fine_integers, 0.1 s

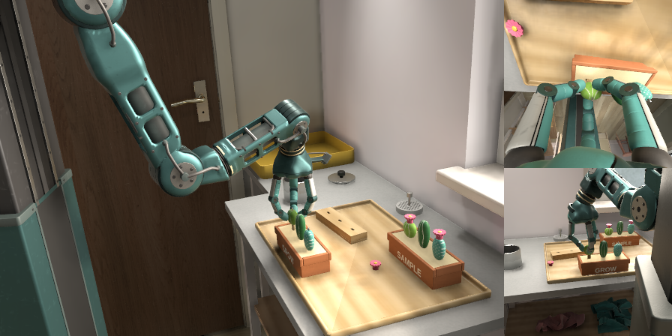R 393 213 92, -4 -12 -99, -6 -99 12, 18, tips 0 -14 151, 14 8 150, -19 11 153. Base. Camera 374 -842 595, -6 94 -34, 100 3 -9
39302,21345,9160,30163,-962,-562,1780,0,-1361,15090,1425,823,15046,-1865,1077,15256,0,0,0

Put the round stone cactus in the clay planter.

39314,21357,8653,30176,-975,-555,280,-100,-294,14507,-387,716,14241,1224,-667,12966,-10,0,2
